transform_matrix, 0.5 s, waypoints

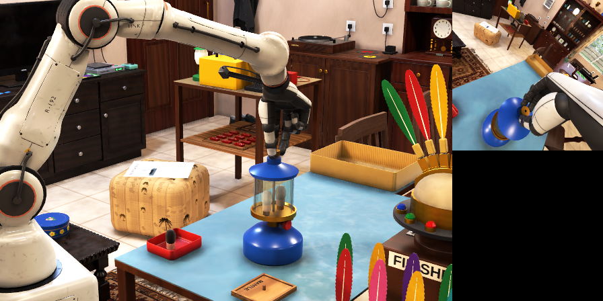R 727 3 1069, -2 1 -100, 86 52 -1, 18, tips 21 45 176, 33 85 178, 9 84 177, -14 57 86, -30 57 77. Camera -313 -1223 1549, 56 77 -29, 81 -59 0
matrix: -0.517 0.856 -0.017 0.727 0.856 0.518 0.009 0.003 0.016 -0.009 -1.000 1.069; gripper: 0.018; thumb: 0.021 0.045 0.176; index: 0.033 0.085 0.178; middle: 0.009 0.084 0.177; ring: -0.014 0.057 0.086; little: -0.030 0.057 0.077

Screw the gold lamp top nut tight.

matrix: -0.035 0.999 0.001 0.727 0.999 0.035 0.000 0.004 0.000 0.001 -1.000 1.070; gripper: 0.003; thumb: 0.023 0.067 0.169; index: 0.032 0.075 0.174; middle: 0.008 0.073 0.173; ring: -0.015 0.059 0.080; little: -0.030 0.059 0.073
